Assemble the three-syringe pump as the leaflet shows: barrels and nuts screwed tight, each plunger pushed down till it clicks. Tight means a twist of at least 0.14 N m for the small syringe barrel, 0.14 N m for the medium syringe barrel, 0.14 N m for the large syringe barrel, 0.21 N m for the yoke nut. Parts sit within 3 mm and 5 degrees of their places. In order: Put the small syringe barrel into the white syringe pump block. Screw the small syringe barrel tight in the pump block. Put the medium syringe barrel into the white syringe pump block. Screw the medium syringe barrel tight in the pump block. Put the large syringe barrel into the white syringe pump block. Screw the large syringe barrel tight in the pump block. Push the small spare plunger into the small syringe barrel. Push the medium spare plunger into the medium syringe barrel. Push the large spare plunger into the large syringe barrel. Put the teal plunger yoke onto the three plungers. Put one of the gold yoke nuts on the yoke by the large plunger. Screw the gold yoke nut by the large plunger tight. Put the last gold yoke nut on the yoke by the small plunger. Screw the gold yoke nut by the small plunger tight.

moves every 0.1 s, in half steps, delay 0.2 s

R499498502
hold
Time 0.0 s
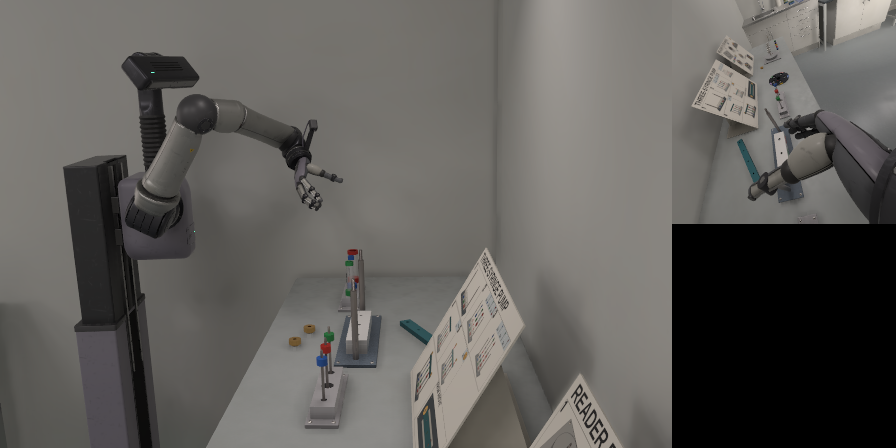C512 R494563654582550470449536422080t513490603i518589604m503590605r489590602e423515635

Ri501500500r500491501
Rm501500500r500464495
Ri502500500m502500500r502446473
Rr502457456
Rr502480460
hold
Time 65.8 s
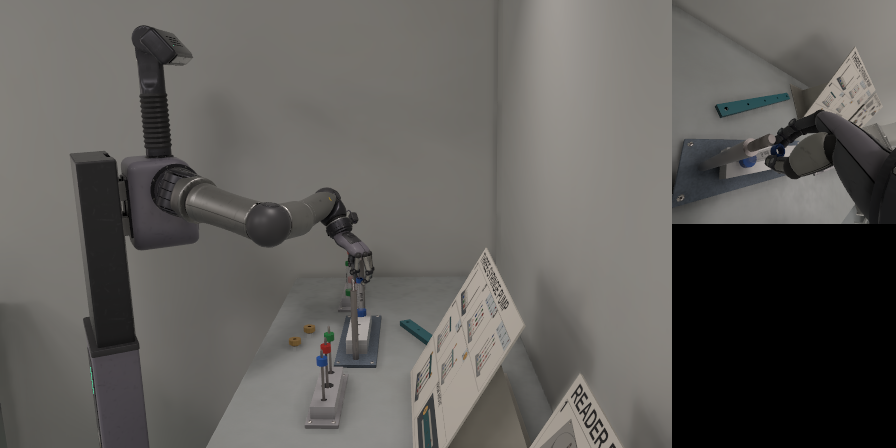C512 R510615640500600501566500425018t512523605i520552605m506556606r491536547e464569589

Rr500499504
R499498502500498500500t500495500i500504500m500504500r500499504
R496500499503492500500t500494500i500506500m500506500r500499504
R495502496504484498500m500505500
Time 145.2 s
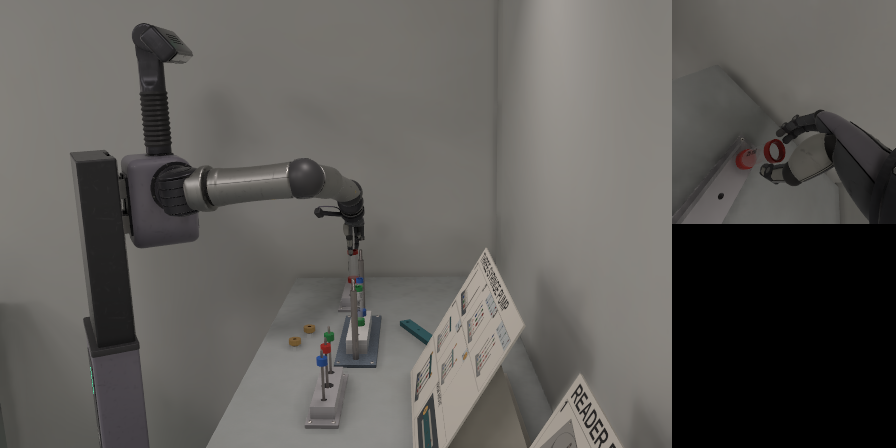C512 R507616714500600500518500598041t512512604i520566606m505566605r492534555e480551624

Rt500506500i500494500
Ri500494500m500495500
Rt500504500i500494500m500495500
Rt500504500i500494500m500495500
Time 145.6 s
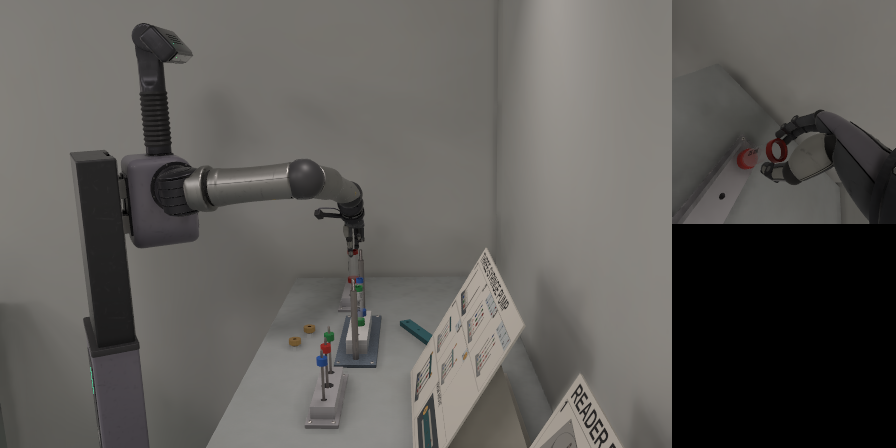C512 R507617714500600500518500598034t512515604i520562606m505563605r492534555e480552624

Rt500504500i499493500m500495500
Rt500499500i499498500m500494500
Rt501503499i499497499m500499499
Rt501508498i500496498m500498498r500500499
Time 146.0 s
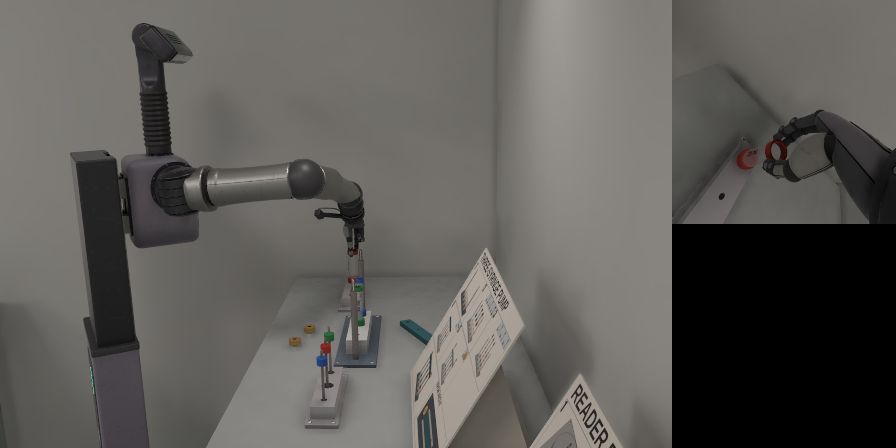C512 R507617714500600500518500598025t512519605i520556606m505558606r492534555e481552624

Rt501514497i500495498m500497498r500500497
Ri499494498m500496498
Rm500495499
Rt501511498r500500498
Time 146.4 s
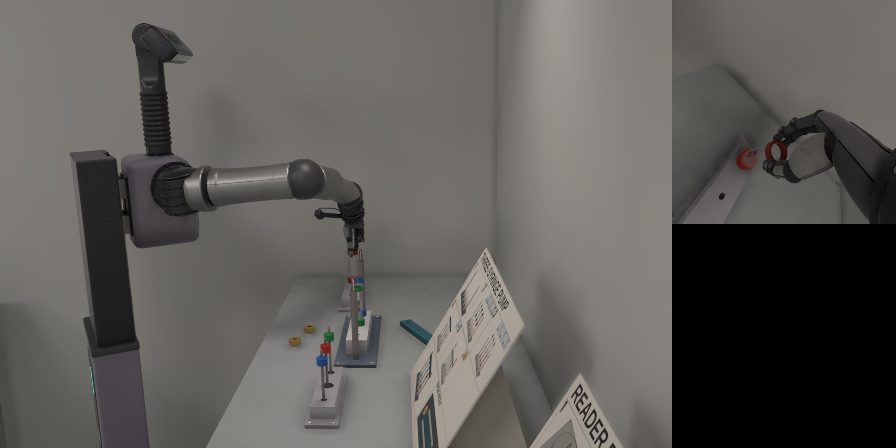C512 R507617714500600500518500598024t513519604i520555605m505557605r492534554e481552624

Rr500500498
Rr500500498
hold
Rm500495498r500500498
R497486500
R496466499
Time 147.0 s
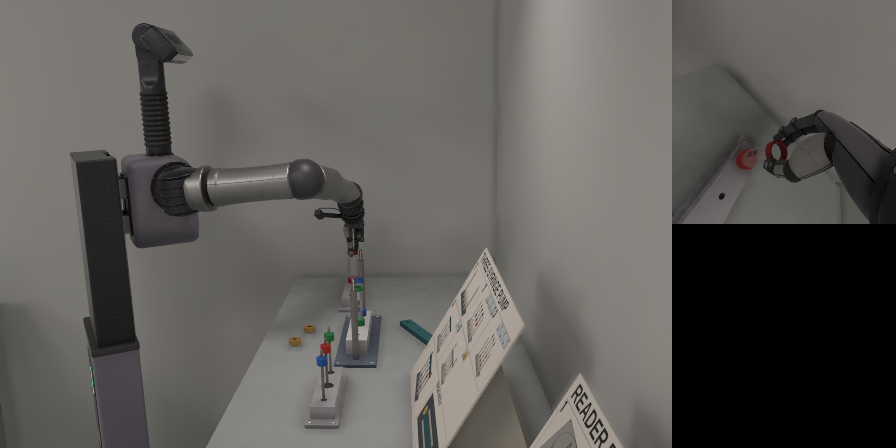C512 R507617714500600500518500598023t512520604i520555605m505557605r492534550e480552624

R493452478500496500500r500501498e493488468
R487452441500488500500e485492434
R482460405500480500500e476502405
R479468381500476500500e465508388
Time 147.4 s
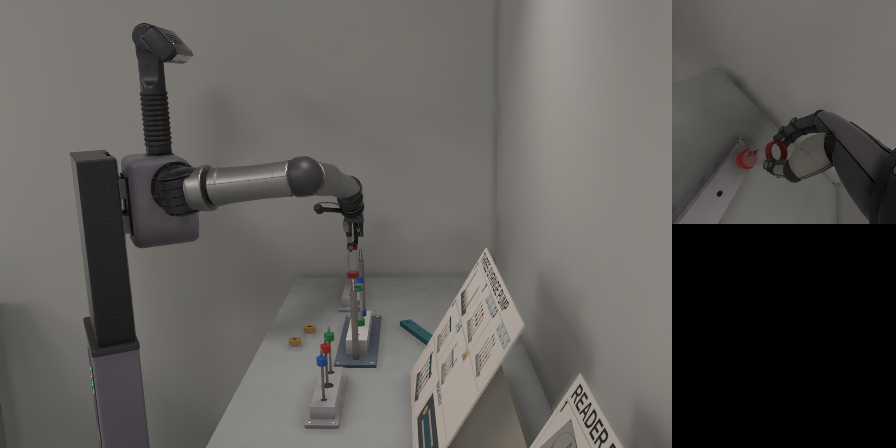C512 R507612712500600500517500599023t512520604i520555605m505556605r492535548e480550623

R475474373500474500500r500501500
R474476371500472500500
R474478371500472500500
R475478373500472500500
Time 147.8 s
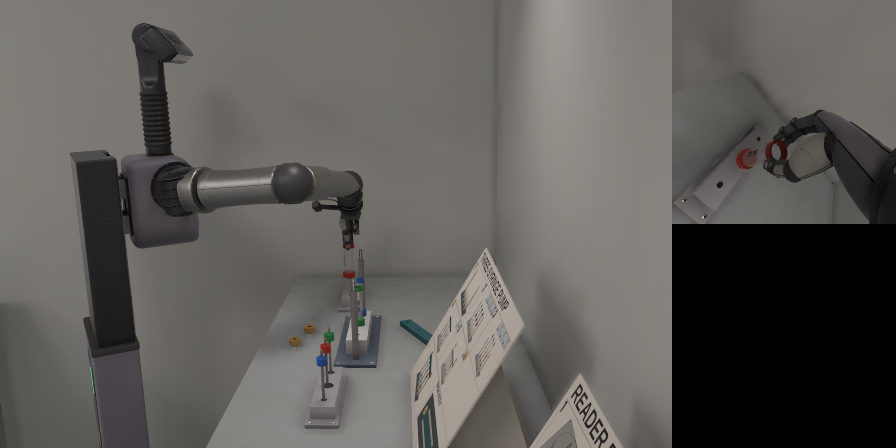C512 R504607693500600500503500600023t512520604i520555605m505556605r492536547e475551606

R477478371499474502500
R475478370499474502500
R475478370499474502500
R474478371499472502500
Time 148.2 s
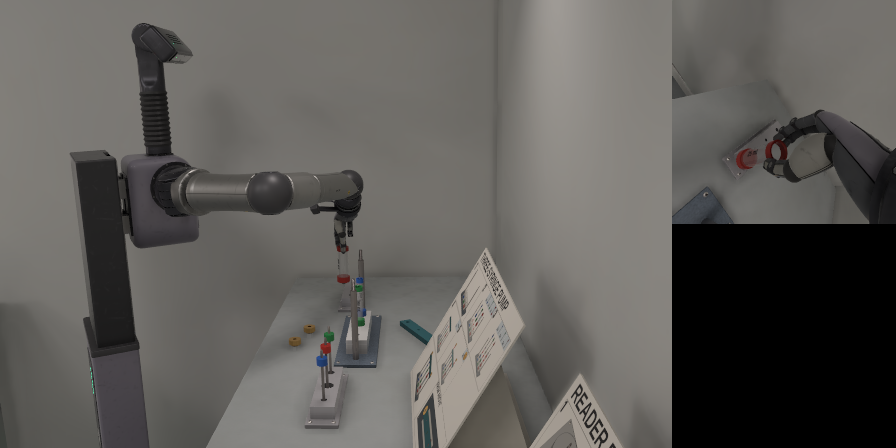C512 R500603672500600500488500599023t512520604i520555605m505556605r492536547e465553590

R479480371500472500500
R485484371500472500500
R495492369500472500500
R508502369499472502500
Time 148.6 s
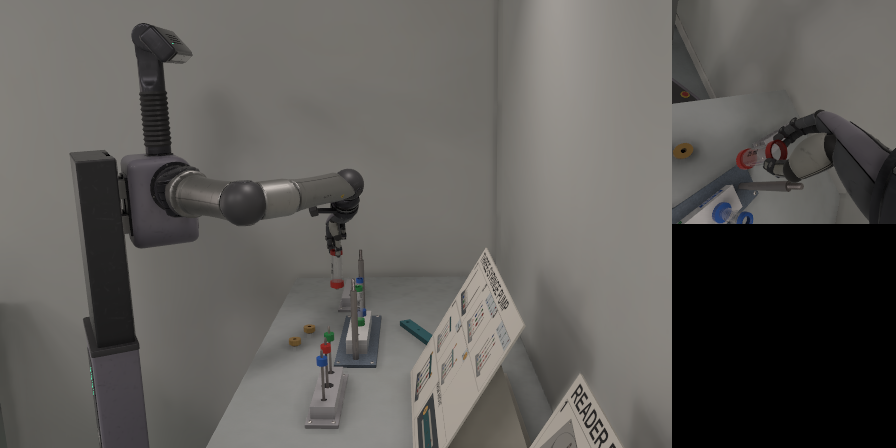C512 R496600650500600500473500596023t512520604i520555605m505556605r492536547e453555578

R522514374499474502500
R538526380499476502500
R547534385497476500500
R552536391497478500500
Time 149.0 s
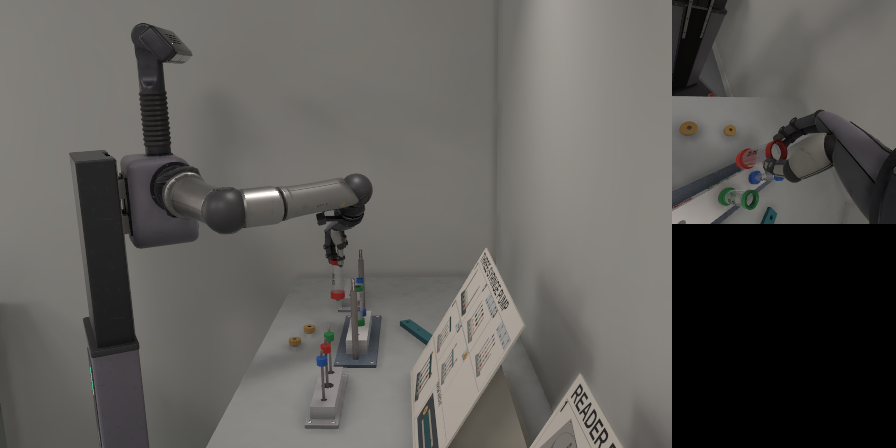C512 R498601629500600501459499591023t512520604i520555605m505556605r492536547e446558573

R545538412497482500500
R530538441497488500500
R516532469
R506520487498496499500
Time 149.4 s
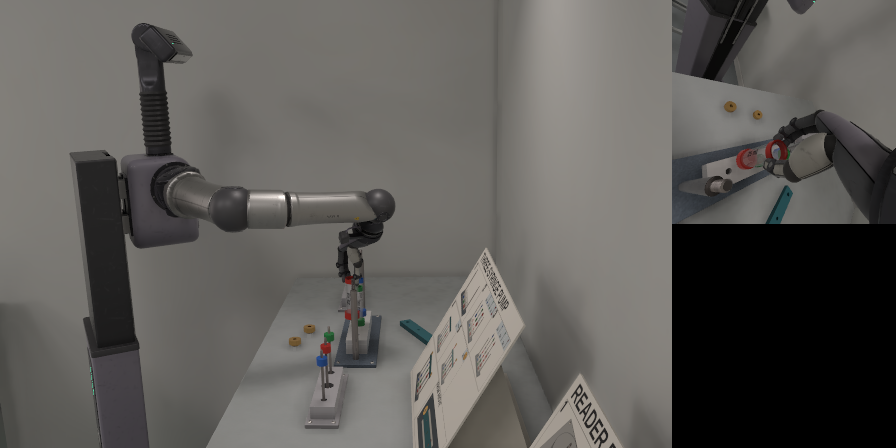C512 R505607611500600501448499586023t512520604i520555605m505556605r492536547e449557575

hold
hold
hold
hold
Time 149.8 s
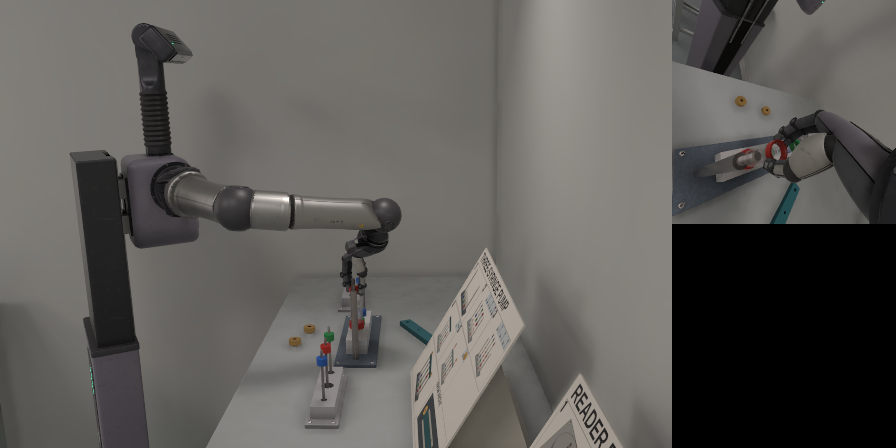C512 R507611608500600500446500584023t512520604i520555605m505556605r492536547e451557576

hold
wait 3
R499500502
R500506503t500512497i500495499
R500510503
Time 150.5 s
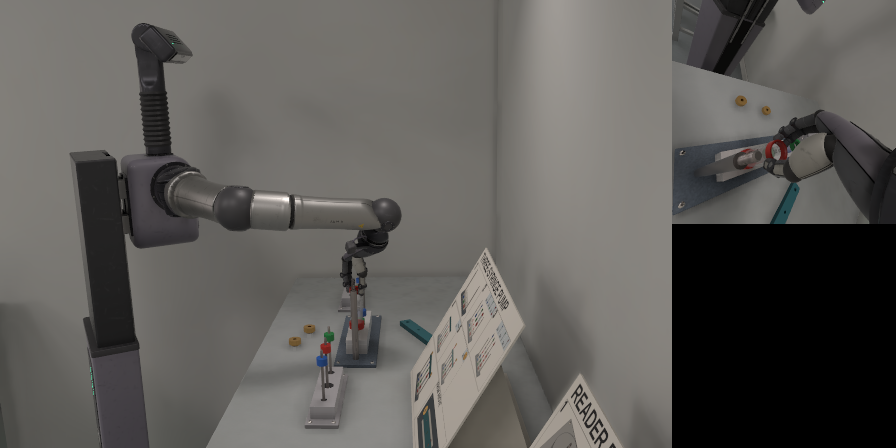C512 R507611608500600500446500584023t512520604i520555605m505556605r492536547e451557576

R500512503
R499512502
R499514502
R499510502
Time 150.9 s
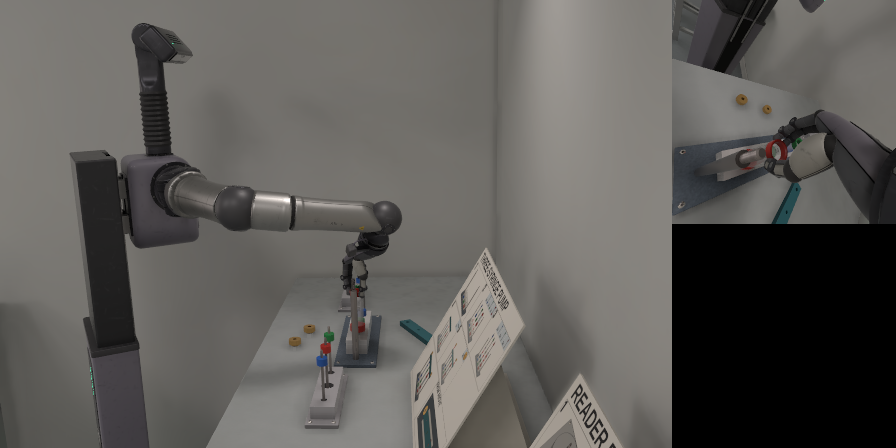C512 R507613609500600500446500584023t512520604i521555605m505557605r492536547e451557576

R499498502
hold
Rt502511498
hold
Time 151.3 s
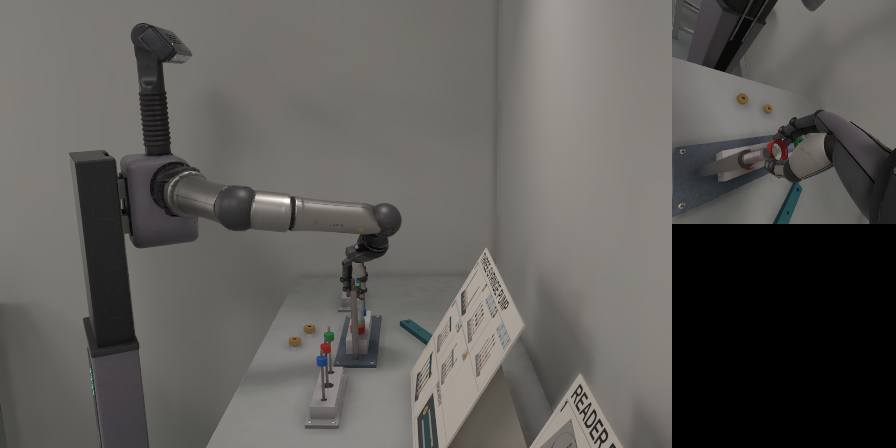C512 R507613609500600500446500584023t511520604i521555605m505557605r492536547e451557577

hold
hold
R499492502
R499488502
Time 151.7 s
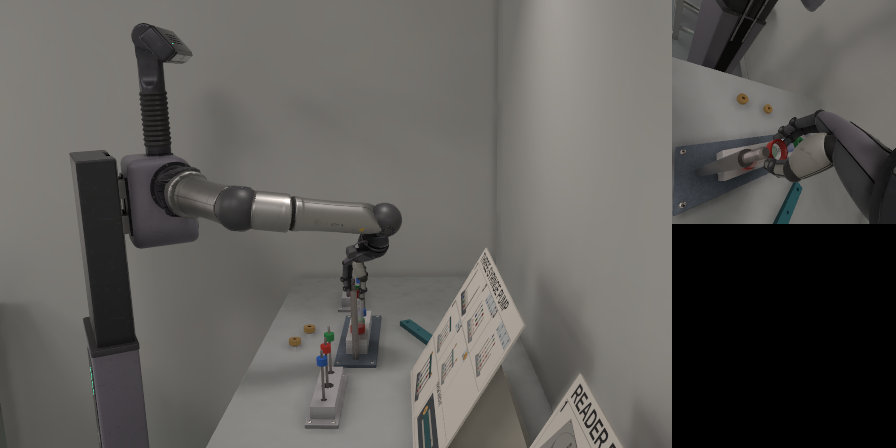C512 R507613609500600500446500584023t512520604i521555605m505557605r492536547e451557577

R499488502
hold
hold
R499496502
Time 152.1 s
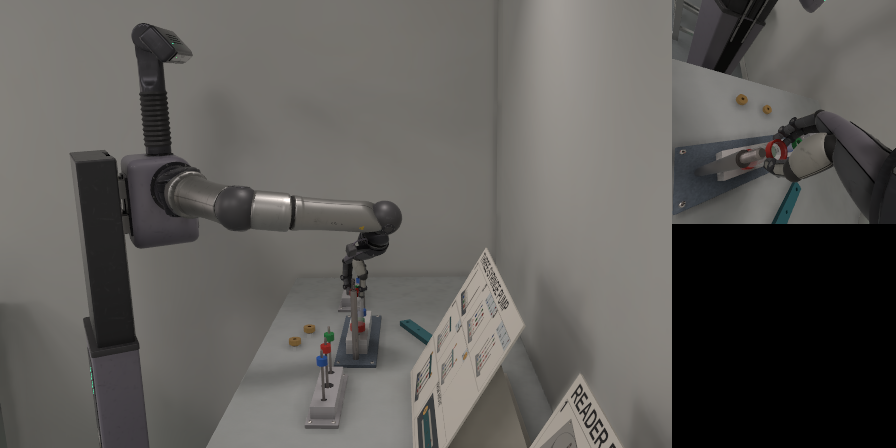C512 R507612608500600500446500584023t512520604i521555605m505557605r492536547e451557576

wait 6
R496500502
R496502502
R497508500
R497510500
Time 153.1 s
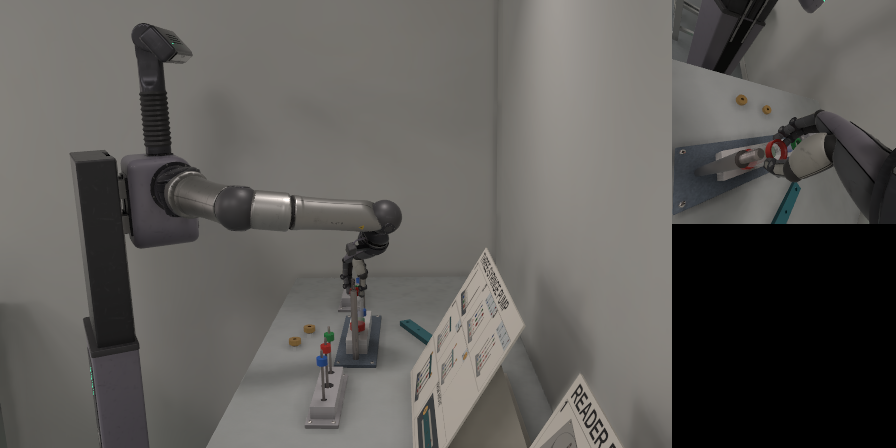C512 R507612608500600500446500584023t512520604i521555605m505557605r492536547e451557576

R499512502
R499510502
hold
hold
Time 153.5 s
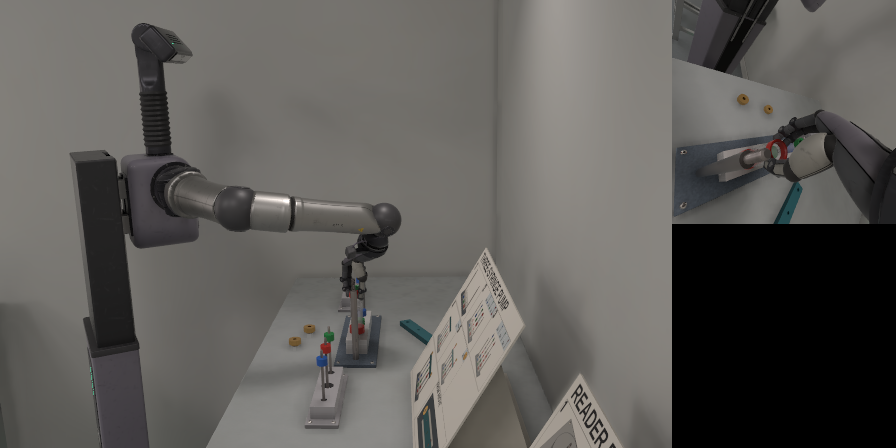C512 R507613608500600500446500584023t512520604i521555605m505557605r492536547e451557576

R499498502
hold
hold
hold
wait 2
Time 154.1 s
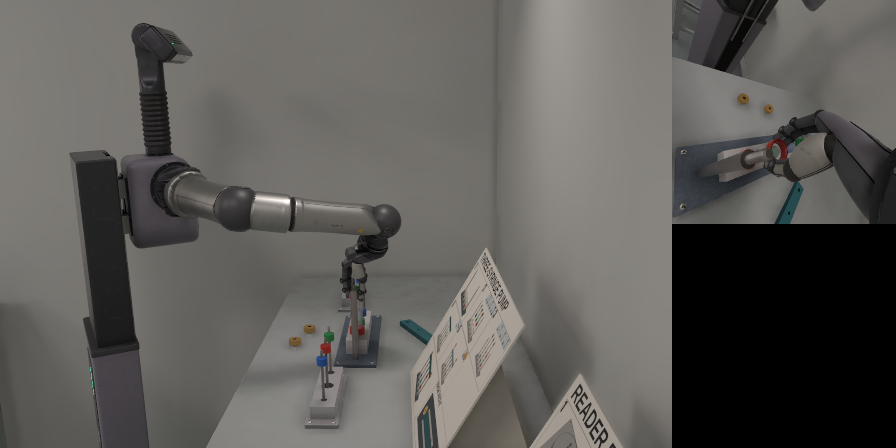C512 R507614608500600500446500584023t512521604i521556606m505557605r492536547e451558576

Rt503511497i499493498m499494498
R500500503500504500500t503512497
R500500503500524500500
R500500503500550500500t502512497
R500500503500584500500
R499500502500614500500
R499500502500632500500
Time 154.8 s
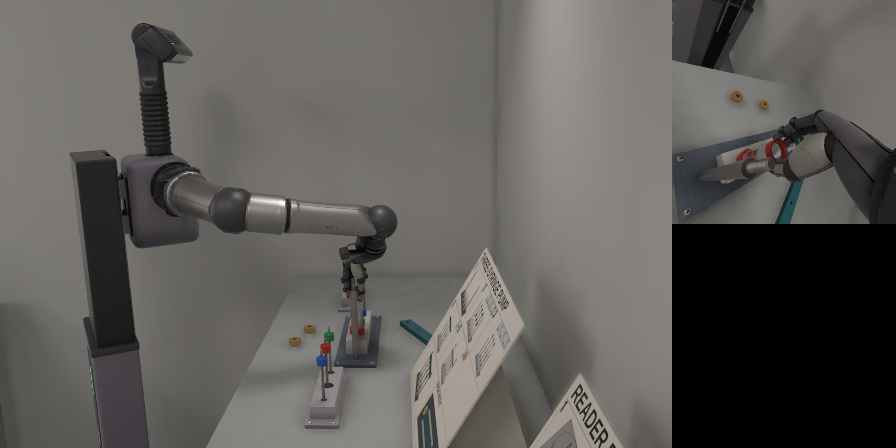C512 R507614609500600499461501592023t513521604i521555605m504557605r492536547e449558575

R499500502501640498500
R499500502501640498500
R499500502501636498500
R499500502501630498500
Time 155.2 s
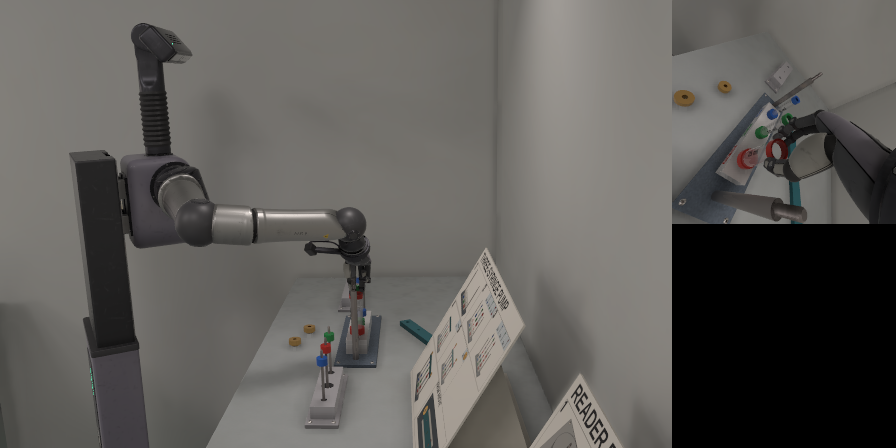C512 R507614609500600499533501594023t513521604i521555605m504557605r492536547e434562568

R499500502501624498500
R499500502501624498500e479502497
R499500502501628498500e499520502
R499500502500634497500
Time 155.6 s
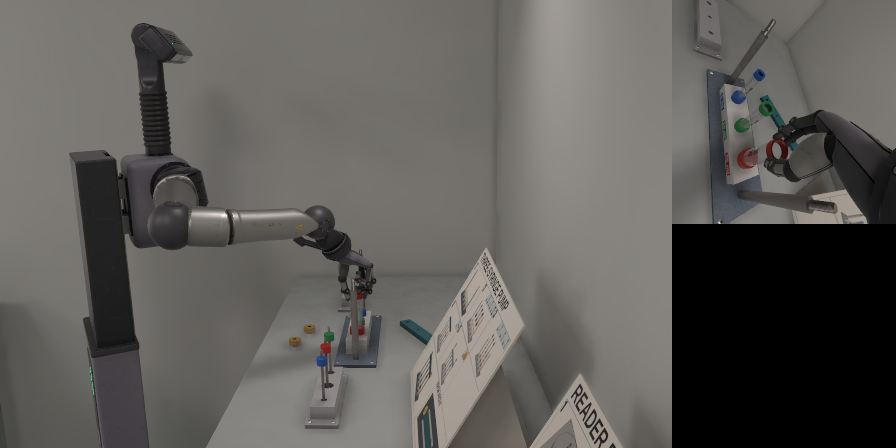C512 R507614609499600499588501547023t512521604i521556605m504558605r492536547e421562565

R499500502498640499500
R499500502497644497500
R499500502497646497500
R497500500496638499500t501506499i498495499m501495499
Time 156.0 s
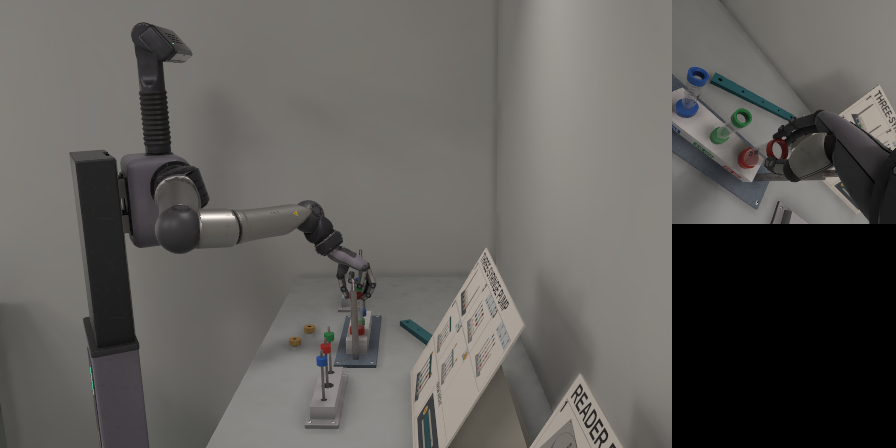C512 R507614609498600501597502474022t512522604i521556606m504558605r492536547e424564566

R497500500496616499500t500501500i500499500m500499500
R497498500496586502500t500499500i500501500m500501500
R497500500496552502500t500498500i500503500m499503500
Rt501497500i500504500m500504500
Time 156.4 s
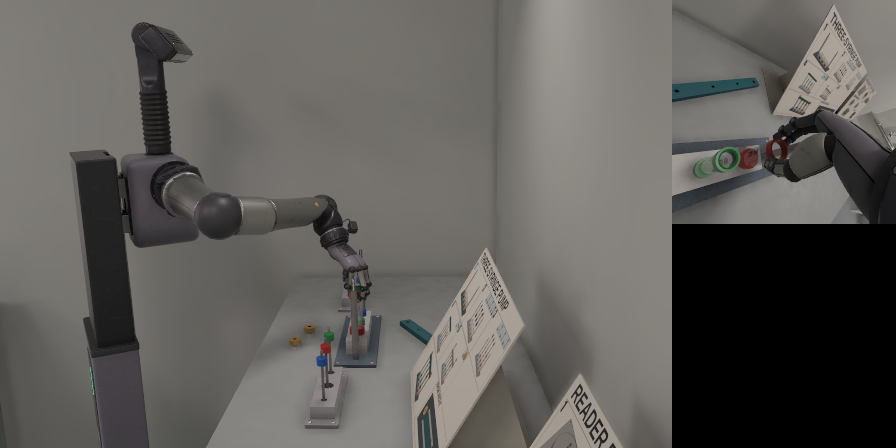C512 R507614609501600501554501416024t512521604i522557606m504559606r492536547e442560571

Rm500502500
Ri500503500r500500501
Ri499502500r500499504
Rm501500500r500499504
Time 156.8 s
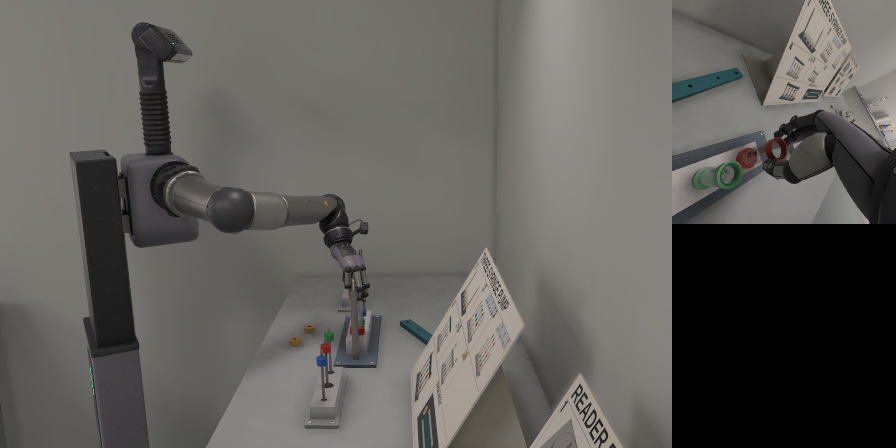C512 R507614609500600500540500408030t512518604i522561606m504562606r492536547e448558574

Rr500499505
Ri499500500r500499504
R500498503t500499501r500499504
hold
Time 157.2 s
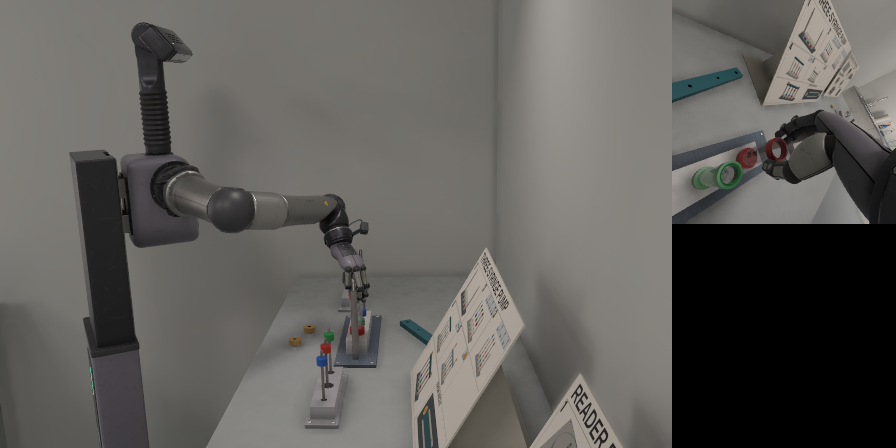C512 R507614609500600500540500408032t513518604i521562606m505562605r492535552e448558575

Rt500499500
hold
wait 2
R499500502500476500500
R499500502500450500500
